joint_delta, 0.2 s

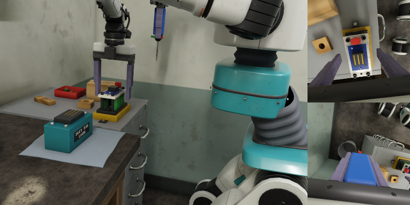R joints 112 52 -90 98 -74 105 -146, 448 -272 258, 0 0 -100, -25 97 0, 42. L joints 103 18 -111 91 -78 73 -11, 467 55 73, 1 0 -100, -99 -17 -1, 97. Torso joints 271. Base. Camera -1 836 329, 36 -89 -29, -92 -40 7

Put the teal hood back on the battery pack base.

R501500501500501501500490 L503501502502502503500501 B500500500
